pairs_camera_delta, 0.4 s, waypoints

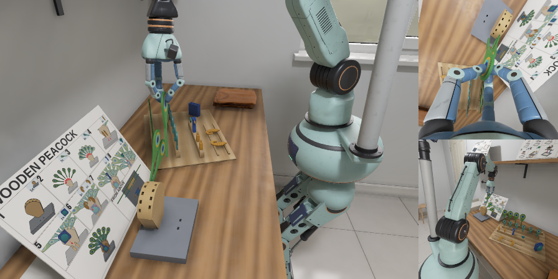R -118 -107 655, -4 93 38, -100 -7 7, 0, tips 0 -11 145, 5 3 145, -5 3 145. Base. Camera 595, 2 -85 -52

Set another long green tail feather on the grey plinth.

position x=-35 y=+55 z=-13 rotation rx=-2.2 ry=+1.4 rz=+0.6 grip=+33 thumb thumb_x=+0 thumb_y=+25 thumb_z=-17 index index_x=-30 index_y=-18 index_z=-30 middle middle_x=+31 middle_y=-19 middle_z=-29
